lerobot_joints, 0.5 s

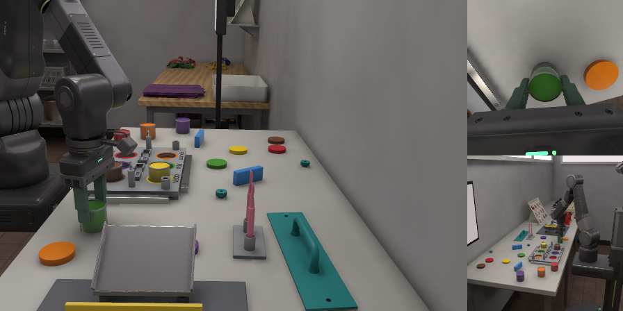R joints 35 30 109 0 41 -20, 327 -264 902, 0 0 -100, -26 -97 0, 51. Torso joints 453. Base. Camera 558 -971 1268, 6 94 -33, 100 -5 4
{"j1.pos": 34.7, "j2.pos": 30.0, "j3.pos": 109.0, "j4.pos": 0.1, "j5.pos": 41.2, "j6.pos": -19.9, "grip.pos": 46, "t1.pos": 452.9, "forward.pos": 0.0, "left.pos": 0.0, "turn_left.pos": 0.0}

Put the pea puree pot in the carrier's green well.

{"j1.pos": 31.8, "j2.pos": 19.6, "j3.pos": 105.5, "j4.pos": 0.1, "j5.pos": 55.0, "j6.pos": -16.9, "grip.pos": 44, "t1.pos": 453.0, "forward.pos": 0.0, "left.pos": 0.0, "turn_left.pos": 0.0}
